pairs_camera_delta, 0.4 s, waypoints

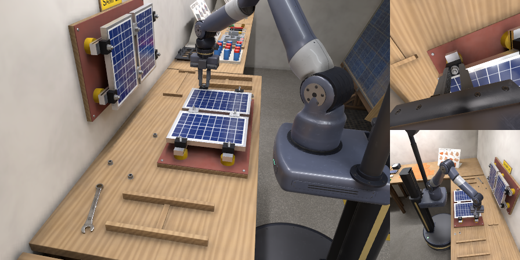R 39 -197 1308, -1 86 52, 96 15 -22, 20. Base. Camera 604, 1 -86 -52

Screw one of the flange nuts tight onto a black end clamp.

rotation rx=+0.0 ry=-4.7 rz=-2.9 | base forward=+0 left=+0 turn_left=+0.0
